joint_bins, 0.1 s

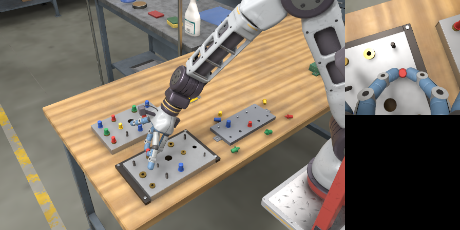R joints -37 24 119 70 22 -9, 700 422 68, 15 55 -82, 96 -28 -1, 126, tips 18 -99 131, 18 105 127, -18 12 147, -18 -12 147. Torso joints 383. Camera 73 761 757, 64 -46 -62, -59 -80 -2

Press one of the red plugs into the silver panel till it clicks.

128 128 128 128 128 128 255 128 128 128 128 128 128 128 128 128 128 128 128 128
